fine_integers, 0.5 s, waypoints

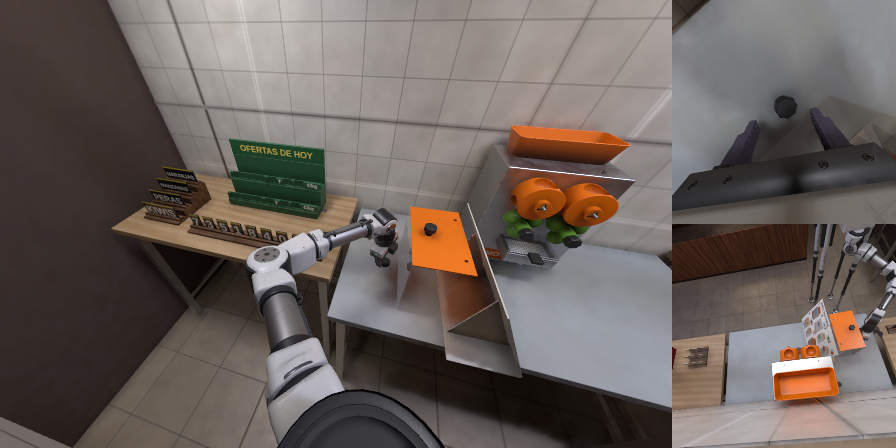R 848 -21 64, 26 -13 -96, 86 -41 29, 71. Base. Camera 252 21 714, 74 19 -65, 24 -97 0
84810,-2080,6417,24362,15328,2215,7130,0,0,0

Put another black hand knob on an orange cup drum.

86768,-2707,3391,26290,15664,-1522,7130,3,8,0
